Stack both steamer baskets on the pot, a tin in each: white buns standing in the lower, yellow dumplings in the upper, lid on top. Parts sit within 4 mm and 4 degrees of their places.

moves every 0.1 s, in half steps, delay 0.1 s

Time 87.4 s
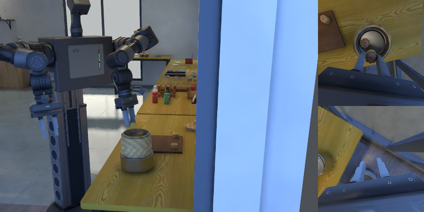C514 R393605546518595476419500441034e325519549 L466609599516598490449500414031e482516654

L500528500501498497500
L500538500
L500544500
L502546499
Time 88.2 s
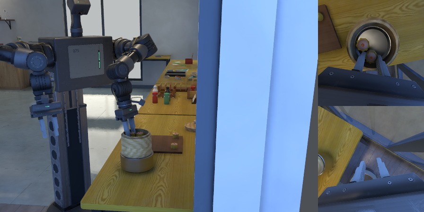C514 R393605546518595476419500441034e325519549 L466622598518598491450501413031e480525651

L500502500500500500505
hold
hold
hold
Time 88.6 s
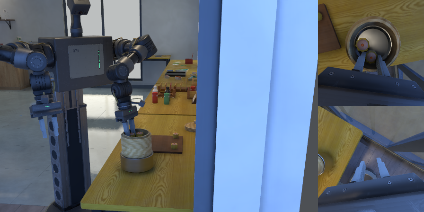C514 R393605546518595476419500441034e325519549 L466623598518598491450501413036e480526651

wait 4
L501480502
L503458503
L516432515
L534424532497500499500
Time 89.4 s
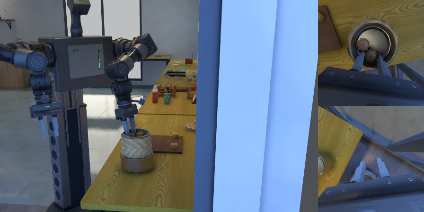C514 R393605546518595476419500441034e325519549 L466620598518598491450501414036e481524652

L559438553497498497500e560440552
L578468569496498495504
L587508576498498494500
L586536574498498494500
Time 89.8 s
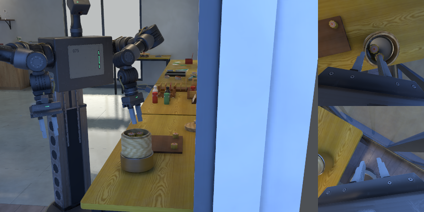C514 R392605546518595476419500441034e325519549 L475608607520597489450500413036e490513660

L580556570498500494500
L579564568496500495500
L577570567496500495500e563540558
L574572566496498495500e555542556
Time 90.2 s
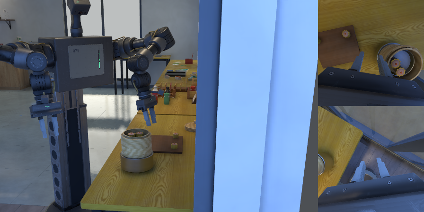C514 R393605546518595476419500441034e325519549 L491617621523596487451500413040e505518672

L572574565e548544552
L569574564498498494500
L567572558e547564561
L562568556496500495500e547570568
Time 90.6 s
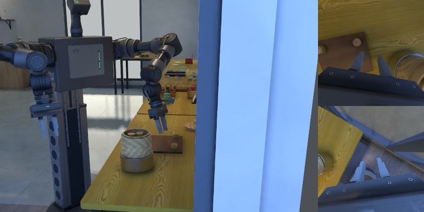C514 R393605546518595476419500441034e325519549 L505631633526596486452500412040e514527682

Re500500500 L549554545e535556559
L534540532497500497500
L518516513
hold
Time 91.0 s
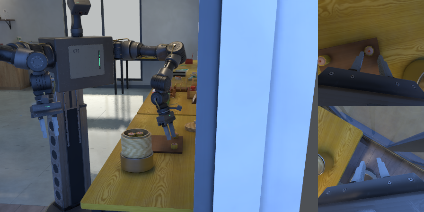C514 R393604547518595476419500441034e325519549 L515642642528595484452499412040e521537693

hold
hold
hold
L507518495500498500500
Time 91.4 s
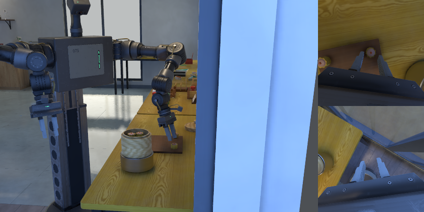C514 R393605546518595476419500441034e325519549 L515643643529594484452500412040e522538694

L514536491502498499497
L515548490e497544497
L514544492500500500497e498550507
L509530496e502536512
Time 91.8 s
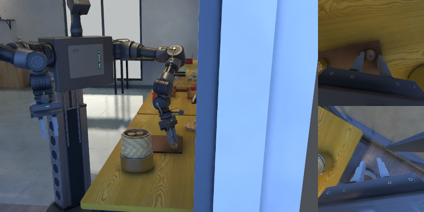C514 R393605546518595476419500441034e325519549 L517648641529595485452501412037e521543693

L504512500500500500497e500520506
Le501504502
hold
hold
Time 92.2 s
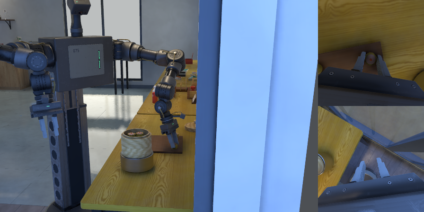C514 R393604547518595476419500441034e325519549 L519652641529595485453500412032e521548694

hold
hold
L500480500
L499456498
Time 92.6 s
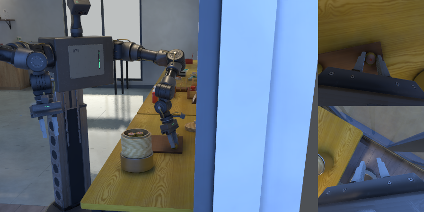C514 R393604546518595476419500441034e325519549 L519652641529595485452500412031e521548694

L495424491
L488406485
L477392472e492424479
L468394461500502500500e483424466
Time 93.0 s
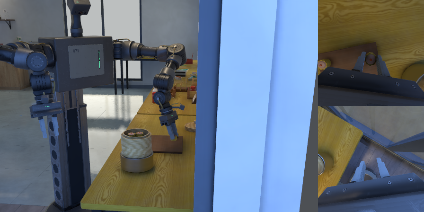C514 R393605546518595476419500441034e325519549 L517638639529595485453500412031e522540694

L459400447e473426457
L451408439
L441424430
L435434420
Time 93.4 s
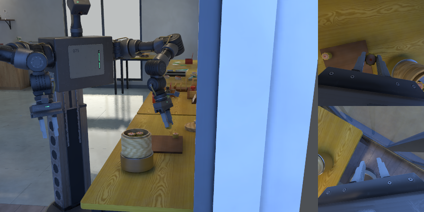C514 R393605546517595476419500441034e325519549 L509619629529595484452500413031e517526687

L431452413500502500500
L429466409e424468418
L424478407500504500500e412470414
L423484405e406480416
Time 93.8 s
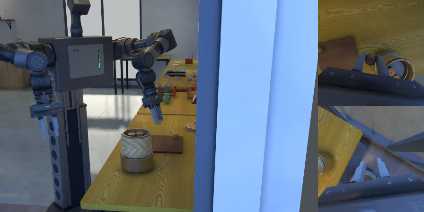C514 R393605546517595476419500441034e325519549 L496610612528595484451500413031e506519672

L427492408e412502426
L434496416e418512437
L447500434e432514451
L463500454500502500500e449510466
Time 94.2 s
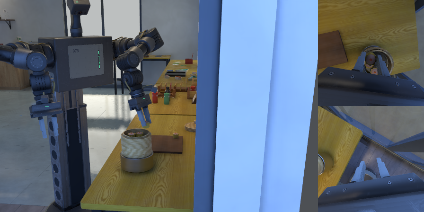C514 R392605546518595476419500441034e325519549 L483609595528595484450500413031e488518657

L481502477
hold
L500500500
L503500501498500501500
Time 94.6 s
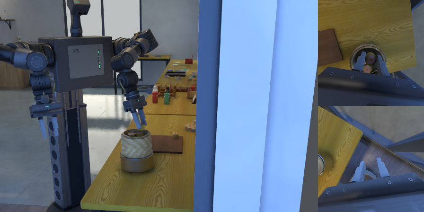C514 R393605546518595476419500441034e325519549 L479609591528595484449501414031e481519653

L500500500
hold
L500504500
L502514499
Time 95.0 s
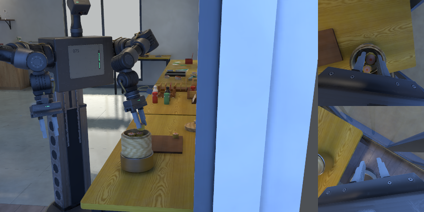C514 R393605546518595476419500441034e325519549 L479609591528595484449500414031e482520653

L502528499
L501538497
L502544499
L500546500
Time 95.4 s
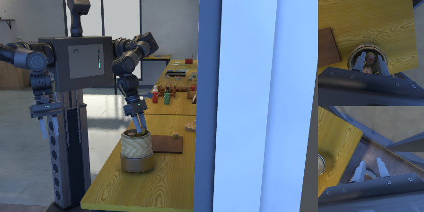C514 R393605546518595476419500441034e325519549 L479615590528595484449500414031e482523652

L500540500
L500532500
L501520502
hold
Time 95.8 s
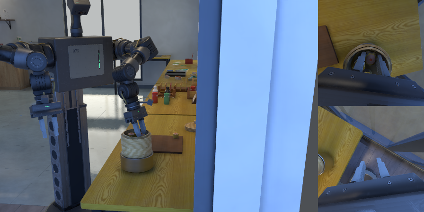C514 R393605546518595476419500441034e325519549 L479622590528595484449500414031e481528651

L500502500500500500505
hold
hold
hold
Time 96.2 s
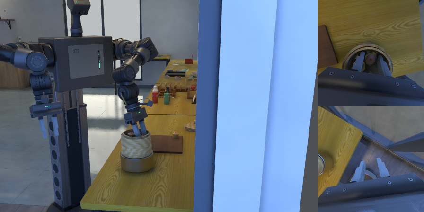C514 R393605546518595476419500441034e325519549 L479623590528595484449500414036e481530651

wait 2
L501478502
L500456506
L507436529
L513438562503502501500
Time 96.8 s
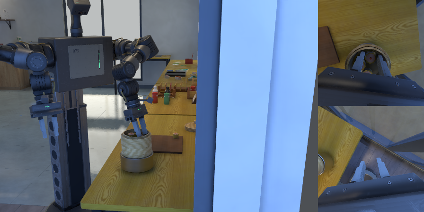C514 R393605546518595476419500441034e325519549 L479618591528595484449500414036e482527652

L520454593503504501500e571444558
L524480615501506504504
L532506623501506504500
L535522621504506505500
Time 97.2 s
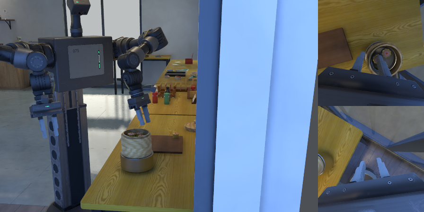C514 R393605546518595476419500441034e325519549 L483610609527595483447500415036e494517662

L540530617504506505500
L544536616504506505500
L549540612504506505500e569518585
L553544610504506505500
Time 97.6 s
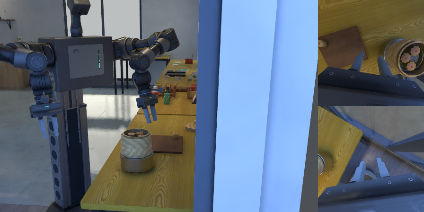C514 R393605546518595476419500441034e325519549 L491616631523596484443500418040e509519677

L553544606503506503500
L555548605503506503500
L556550603504508505500
L560550601504508505500
